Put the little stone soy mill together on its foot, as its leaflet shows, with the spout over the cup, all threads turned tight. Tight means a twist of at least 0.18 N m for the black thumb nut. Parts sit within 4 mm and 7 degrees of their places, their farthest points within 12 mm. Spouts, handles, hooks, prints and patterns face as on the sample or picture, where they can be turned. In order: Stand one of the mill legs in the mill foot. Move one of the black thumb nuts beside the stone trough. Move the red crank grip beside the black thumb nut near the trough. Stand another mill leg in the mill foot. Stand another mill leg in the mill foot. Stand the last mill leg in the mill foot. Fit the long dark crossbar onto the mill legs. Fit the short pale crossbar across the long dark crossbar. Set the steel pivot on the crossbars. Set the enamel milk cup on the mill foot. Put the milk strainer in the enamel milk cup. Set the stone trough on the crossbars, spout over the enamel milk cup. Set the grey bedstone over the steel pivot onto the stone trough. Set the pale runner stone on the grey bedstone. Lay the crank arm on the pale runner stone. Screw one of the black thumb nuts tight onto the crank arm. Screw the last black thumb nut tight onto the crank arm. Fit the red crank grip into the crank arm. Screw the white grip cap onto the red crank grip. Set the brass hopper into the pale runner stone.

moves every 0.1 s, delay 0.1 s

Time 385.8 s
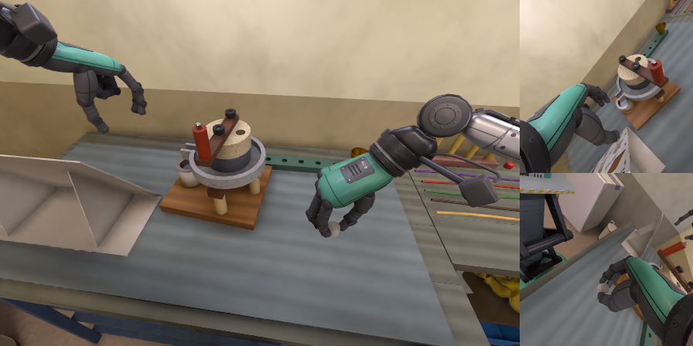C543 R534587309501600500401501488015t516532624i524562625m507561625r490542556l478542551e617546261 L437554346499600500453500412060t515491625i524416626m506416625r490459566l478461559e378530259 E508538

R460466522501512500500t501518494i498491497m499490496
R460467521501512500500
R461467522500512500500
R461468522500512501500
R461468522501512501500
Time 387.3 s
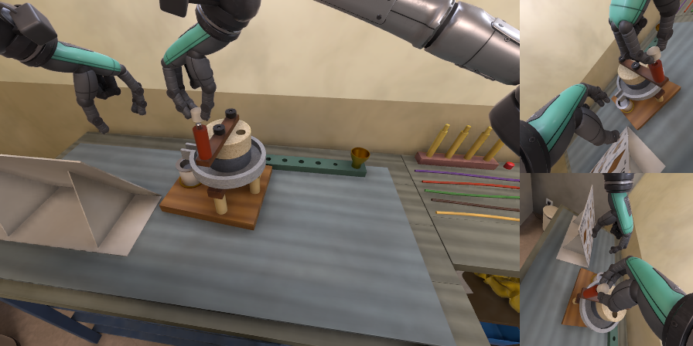C543 R475548342501600498411502546014t516532624i524561625m505560625r490543556l478542551e567522292 L437554346499600500453500412060t515491625i524416626m506416625r490459566l478461559e378530259 E508538

hold
Rt500513496
hold
hold
hold
R500503500
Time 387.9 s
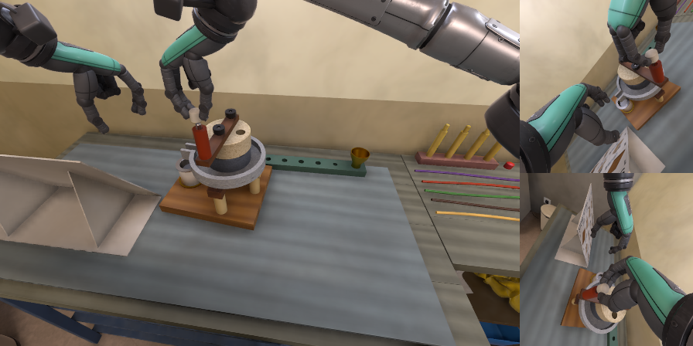C543 R475549342501600499412501547015t515531624i524561625m507560625r490543556l478542551e566522292 L437554346500600500453500412060t515491625i524416626m506416625r490459566l478461559e378530259 E508538

R500505500501500500500
R500506500
R500505499
R500505499
R500504500
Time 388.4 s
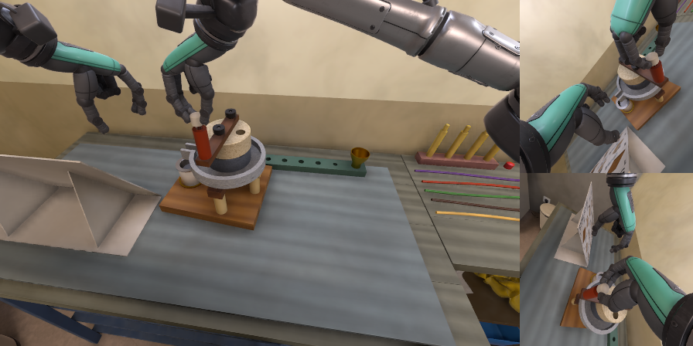C543 R474551342501600500412501547015t515531624i524561625m507560625r490543556l478542551e567523292 L437554346500600500453500412060t515491625i524416626m506416625r490459566l478461559e378530259 E508538

R500504500
R500504500
hold
hold
Rt501515496i499494499m499492497
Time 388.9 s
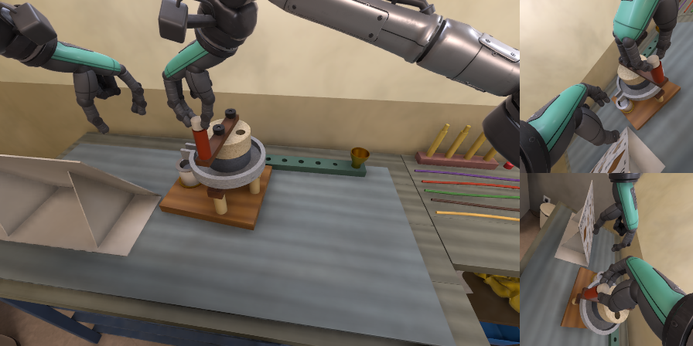C543 R474553342501600500412501547015t515531624i524561625m507560625r490543556l478542551e567524292 L437554346499600500453500412060t515491625i524416626m506416625r490459566l478461559e378530259 E508538

Rt501517495i499493498m499491496
Rt501519494i499492498m499490496
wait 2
Rt500509498i499496499m500495498
Rt499500500i500501500m501500500
Rt500499500m500501500
